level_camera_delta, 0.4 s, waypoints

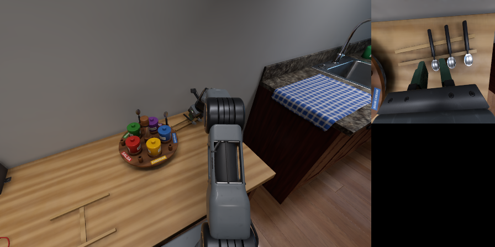R 47 588 734, -30 87 40, 81 0 59, 28. Base. Camera 660, 0 66 75, 100 0 0

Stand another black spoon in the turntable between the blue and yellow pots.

R494505506504499503500 B500500500
